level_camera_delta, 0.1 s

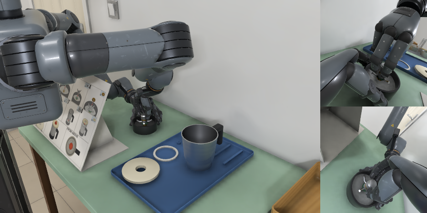R -83 553 1018, 1 100 -1, -58 1 81, 27, tips 17 26 123, 26 70 124, 6 69 124, -13 41 58. L -82 594 1036, 2 55 -83, -99 10 4, 92, tips 16 9 123, 29 -103 125, 6 -96 126, -14 -43 56. Base. Camera 618, -2 45 89, 100 4 0

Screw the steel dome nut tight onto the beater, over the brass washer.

R501501500500468500502t500500500i500500500m500502500r500500500 L500503500500500502485t502477504i502508502m498508500r500500500 B500500500
